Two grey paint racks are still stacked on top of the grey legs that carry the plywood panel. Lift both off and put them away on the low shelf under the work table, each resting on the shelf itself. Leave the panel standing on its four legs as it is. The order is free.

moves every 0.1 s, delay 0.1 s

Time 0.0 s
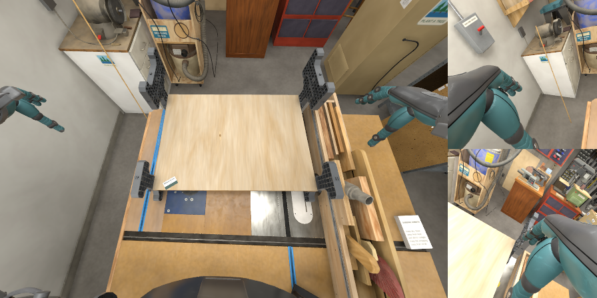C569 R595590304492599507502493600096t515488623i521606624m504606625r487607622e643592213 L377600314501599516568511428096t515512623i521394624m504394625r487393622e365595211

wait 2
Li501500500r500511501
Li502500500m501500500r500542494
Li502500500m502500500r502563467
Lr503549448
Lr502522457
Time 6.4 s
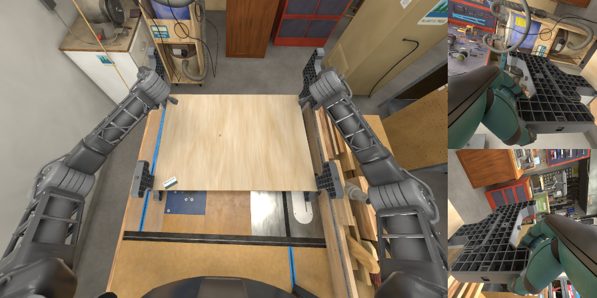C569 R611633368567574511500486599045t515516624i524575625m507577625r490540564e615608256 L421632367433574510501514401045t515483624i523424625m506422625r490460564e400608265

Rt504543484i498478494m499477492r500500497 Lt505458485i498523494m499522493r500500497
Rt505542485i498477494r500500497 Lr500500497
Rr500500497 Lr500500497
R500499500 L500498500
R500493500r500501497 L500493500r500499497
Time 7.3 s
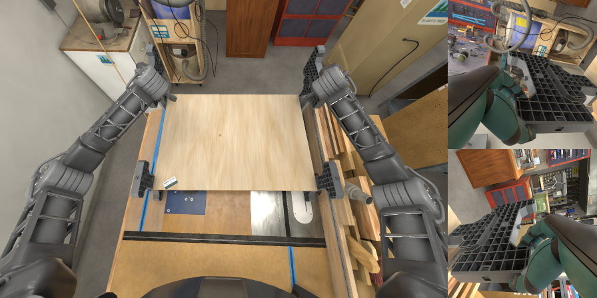C569 R611626368567574510499487599044t514517624i524575625m507577625r490541557e616604257 L421625367434574510500513401044t515482624i524424625m506422625r490458557e399605267

R500465500501500501500 L500466500
R500471501r500501499 L501471500e499488506
R500477501 L500477500e499489505
R499487500 L499487500
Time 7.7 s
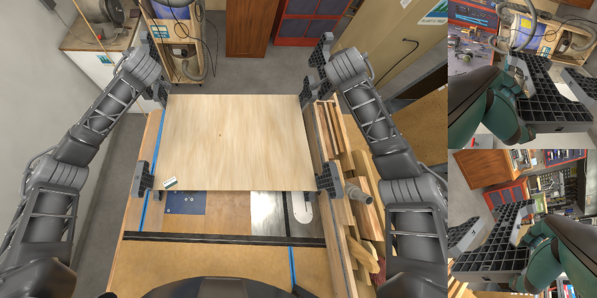C569 R611613368566574510500486599044t514517624i524575625m507577625r490543556e617600259 L421612367434574510500513401044t515482624i524424625m506422625r490458557e399600269

hold
hold
hold
hold
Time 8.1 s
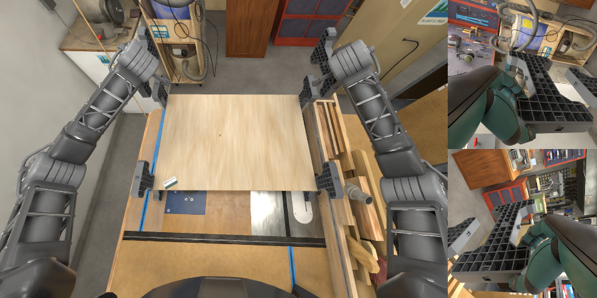C569 R611611368566574510500486599044t514517624i524575625m507577625r490543556e617600259 L421610367434574510501513401044t515482624i524424625m506422625r490458557e399600269

hold
B499500500
Rt507542484 B496500500
L500500500501500500500 B491500500
R500500500 B486500500
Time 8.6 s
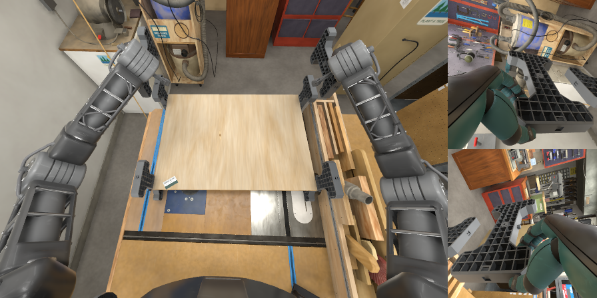C569 R611611368566574510500486599044t515518624i524576625m507577625r490543556e617600259 L421610367434574510501514401044t515482624i524424625m506422625r490458557e399600269

B481500500
B476500500
L501499500 B471500500
B467500500
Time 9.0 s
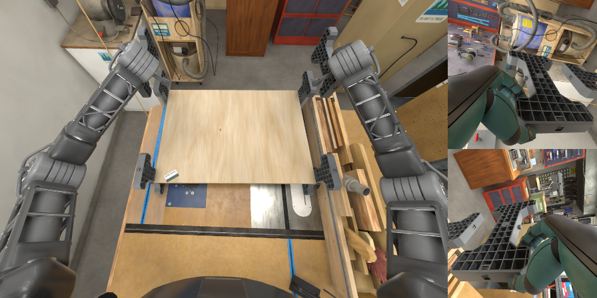C569 R611611368566574510500486599044t516518624i524576625m507577625r490543556e617600259 L421610367434574510501514401044t515482624i524424625m506422625r490458557e399600269

B463500500
B459500500
L500500500501500500500 B454500500
B450500500
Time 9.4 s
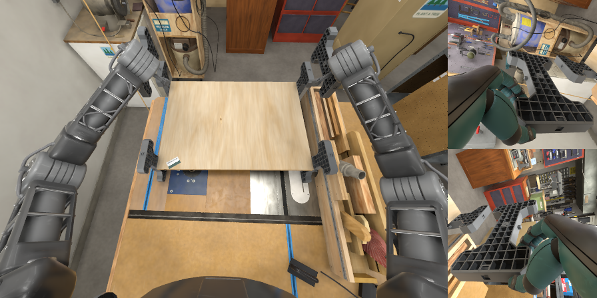C569 R611611368566574510500486599044t516518624i524576625m507577625r490543556e617600259 L421610367434574510501514401044t515482624i524424625m506422625r490458557e399600269

B447500500
B444501500
B441501500
B438500500
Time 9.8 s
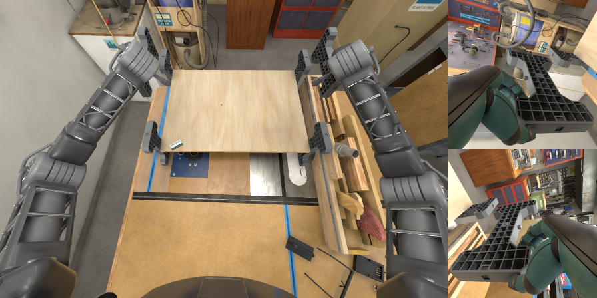C569 R611611368566574510500486599044t516518624i524576625m507577625r490543556e617600263 L421610367433574510501514401044t515482624i524424625m506422625r490458557e399600273

B435500500
B432500500
B430500500
B429500500
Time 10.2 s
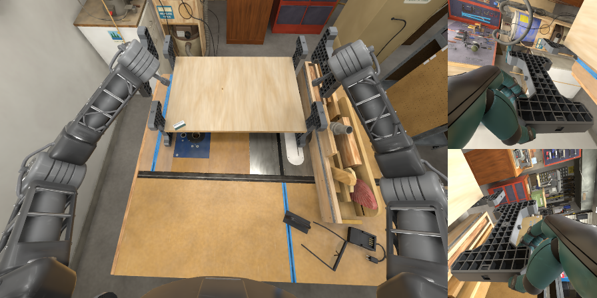C569 R611611368566574510500486599044t516518624i524576625m507577625r490543556e617600260 L421610367434574510501514401044t515482624i524424625m506422625r490458557e399600269

B428500499
B426500499
B425500500
B424500500
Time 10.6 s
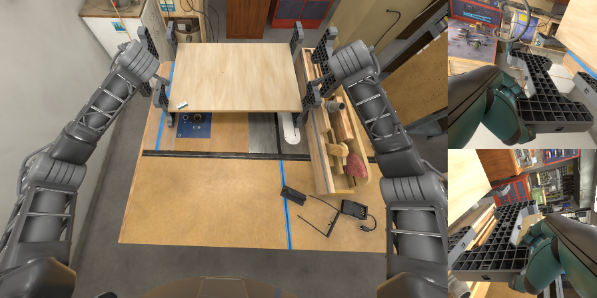C569 R611611368566574510500486599044t516517624i524576625m507577625r490543556e617600260 L421610367434574510501514401044t515482624i524424625m506422625r490458557e399600269

B424500500
B424500500
B425500500
B426500500
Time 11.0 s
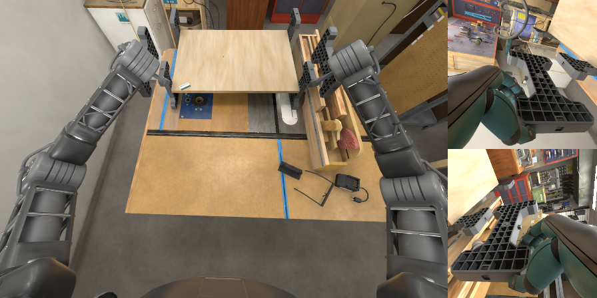C569 R611611368566574510500486599044t516517624i524576625m507577625r490543556e617600264 L421610367434574510501514401044t515482624i524424625m506422625r490458557e399600273

B426500500
B427500500
B429500500
B432500500
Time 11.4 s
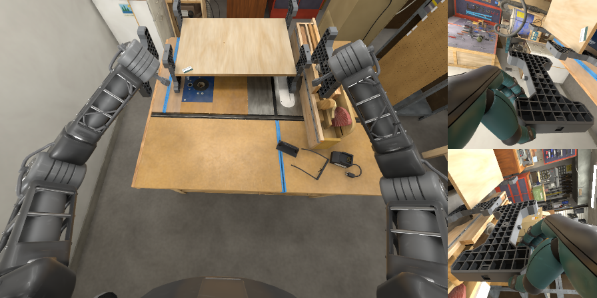C569 R611611368566574510500486599044t516517624i524576625m507577625r490543556e617600260 L421610367434574510501514401044t515482624i524424625m506422625r490458557e399600269

B434501500
B436501500
B438500500
B442499500
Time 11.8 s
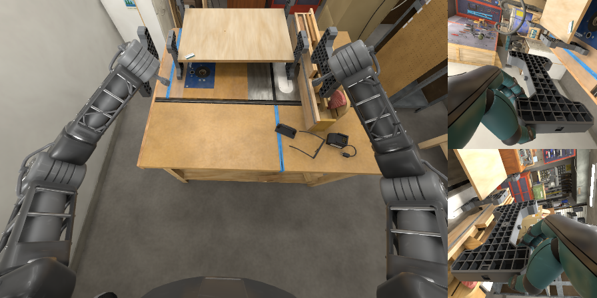C569 R611611368566574510500486599044t516517624i524576625m507577625r490543556e617600260 L421610367433574510501514401044t515482624i524424625m506422625r490458557e399600269

B445500500
B449501500
B452500500
Rt504542485 B456499500
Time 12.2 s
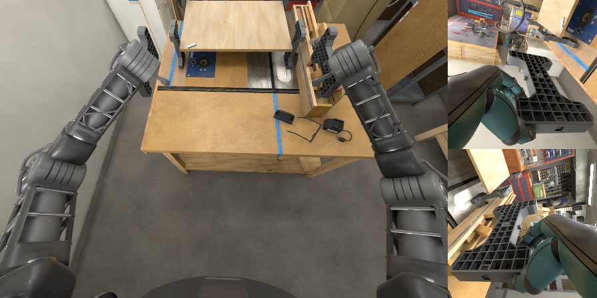C569 R611611368566574510500486599044t516517624i524576625m507577625r490543556e617600260 L421610367433574510501514401044t515482624i524424625m506422625r490458557e399600269

Lt506458485r500499499 B460500500
B465501500
B469500500
B473499500
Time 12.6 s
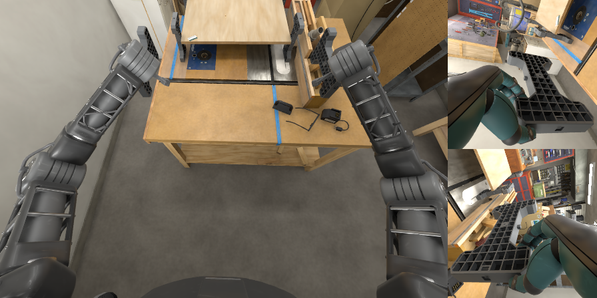C569 R611611368566574510500486599044t515517624i524575625m507577625r490543556e617600260 L421610367433574510501514401044t515482624i524424625m506423625r490457556e399600269

B478500500
B483501500
B488500500
B493499500
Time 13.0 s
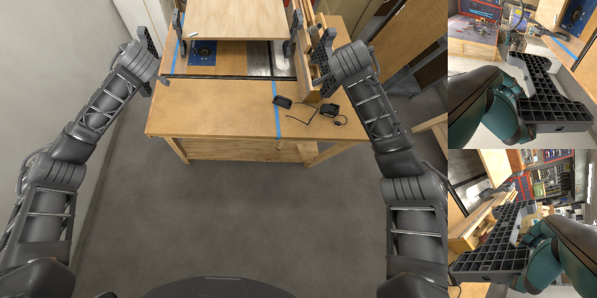C569 R611611368566574510500486599044t515517624i524575625m507577625r490543556e617600260 L421610367433574510501514401044t515482624i524424625m506423625r490457556e399600269

hold
hold
hold
hold
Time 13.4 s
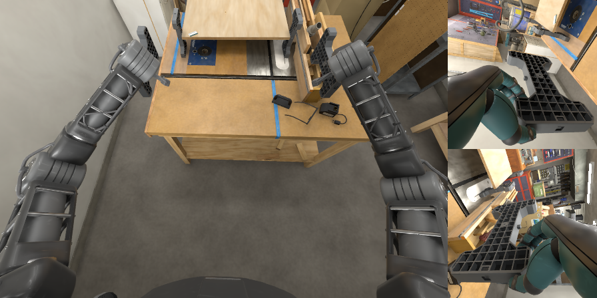C569 R611611368566574510500486599044t515517624i524575625m507577625r490543556e617600259 L421610367433574510501514401044t515482624i524424625m506423625r490457556e399600269

hold
R499501499 L501501499
R494509493501500503500t506542484 L504509493502500497500
R488519484501499507500 L507519484504500493500
R483529476501499511500 L511528476505500489500
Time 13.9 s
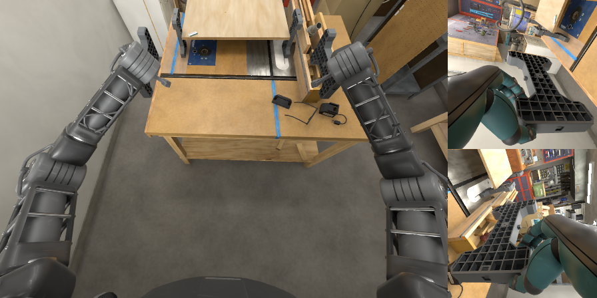C569 R609614366564576511500486599044t515517624i524576625m507577625r490543556e618602257 L422613365436576511501515401044t515482624i524424625m506423625r490457556e397603266

R480533472502499513500 L514534471505500487500
R477535470502498515500 L515536469505500485500
R476535468502498516500 L515536467505501485500
R476535467502497516500 L516535466504502484500
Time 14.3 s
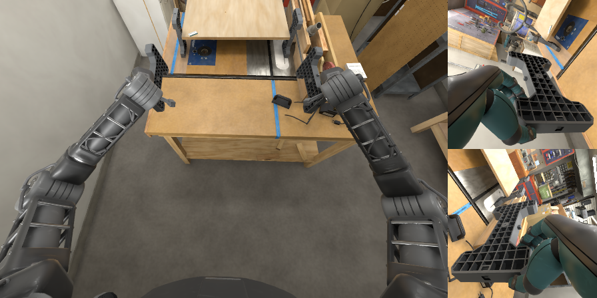C569 R600629353547587514500484599044t515517624i524576625m507577625r490543556e623610245 L429628353452586517505522403044t515482624i524424625m506423625r490457556e391612254

R476535467502497516500 L516535466503502484500e482511467
R476534467502497517500e514506466 L516534466503503483500
R476533467502497518500 L516534466502504483500
R476533466502497518500 L516534466501504483500
